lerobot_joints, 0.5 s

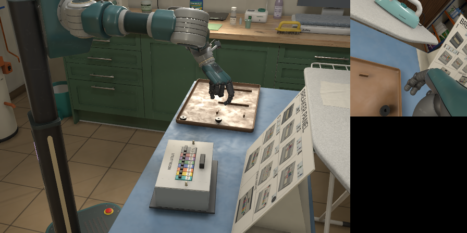R joints 93 53 -117 110 -125 91 -46, 502 -282 110, -1 0 -100, 34 -94 -1, 50, tips 15 14 125, 24 79 125, 6 79 125, -10 40 66, -21 39 60. Torso joints 796. Base. Camera -201 -1265 695, 41 78 -48, 88 -47 -1
{"j1.pos": 92.8, "j2.pos": 52.6, "j3.pos": -116.9, "j4.pos": 109.7, "j5.pos": -124.7, "j6.pos": 91.3, "j7.pos": -46.1, "grip.pos": 52, "thumb_x.pos": 15.1, "thumb_y.pos": 13.9, "thumb_z.pos": 124.6, "index_x.pos": 23.9, "index_y.pos": 79.0, "index_z.pos": 125.4, "middle_x.pos": 6.0, "middle_y.pos": 79.0, "middle_z.pos": 125.1, "ring_x.pos": -9.7, "ring_y.pos": 40.4, "ring_z.pos": 66.2, "little_x.pos": -21.1, "little_y.pos": 38.8, "little_z.pos": 59.8, "t1.pos": 796.3, "forward.pos": 0.0, "left.pos": 0.0, "turn_left.pos": 0.0}

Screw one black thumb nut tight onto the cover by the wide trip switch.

{"j1.pos": 85.6, "j2.pos": 48.0, "j3.pos": -118.1, "j4.pos": 103.2, "j5.pos": -128.5, "j6.pos": 86.6, "j7.pos": -42.4, "grip.pos": 52, "thumb_x.pos": 15.1, "thumb_y.pos": 13.2, "thumb_z.pos": 124.7, "index_x.pos": 23.9, "index_y.pos": 79.0, "index_z.pos": 125.4, "middle_x.pos": 6.0, "middle_y.pos": 79.1, "middle_z.pos": 125.0, "ring_x.pos": -9.8, "ring_y.pos": 40.4, "ring_z.pos": 65.4, "little_x.pos": -20.8, "little_y.pos": 38.7, "little_z.pos": 59.9, "t1.pos": 796.2, "forward.pos": 0.0, "left.pos": 0.0, "turn_left.pos": 0.0}
